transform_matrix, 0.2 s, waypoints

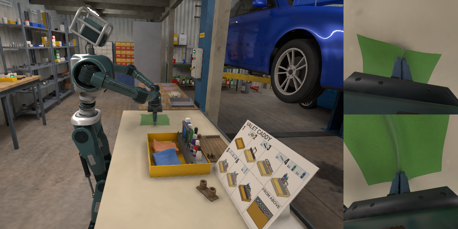R 449 72 33, 0 -1 -100, 100 -6 1, 2. L 463 279 33, -1 0 -100, 100 -6 -1, 2. Base. Camera 306 -1448 588, 17 93 -31, 99 -16 4
right matrix: 0.059 0.998 0.005 0.449 0.998 -0.059 -0.009 0.072 -0.009 0.005 -1.000 0.033; gripper: 0.002
left matrix: 0.057 0.998 -0.014 0.463 0.998 -0.057 -0.004 0.279 -0.005 -0.014 -1.000 0.033; gripper: 0.002
base: 0.000 0.000 0.000

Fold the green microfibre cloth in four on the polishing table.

right matrix: 0.058 0.998 0.004 0.448 0.998 -0.058 -0.010 0.072 -0.010 0.005 -1.000 0.061; gripper: 0.000
left matrix: 0.052 0.999 -0.014 0.463 0.999 -0.052 -0.004 0.279 -0.004 -0.013 -1.000 0.061; gripper: 0.000
